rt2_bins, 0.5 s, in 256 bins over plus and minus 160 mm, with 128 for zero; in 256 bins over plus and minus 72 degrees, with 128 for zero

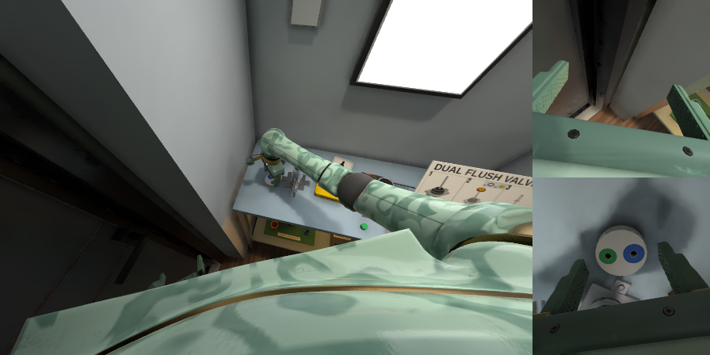R 487 -122 41, 1 0 -100, 97 24 1, 77. L 211 242 24, 76 20 -61, 25 -97 0, 110. Base. Camera 92 -15 671, 53 -11 -84, -21 -98 0

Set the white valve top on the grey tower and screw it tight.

0 128 128 109 128 128 128 76 128 128 128 128 128 128 0 128 128 128
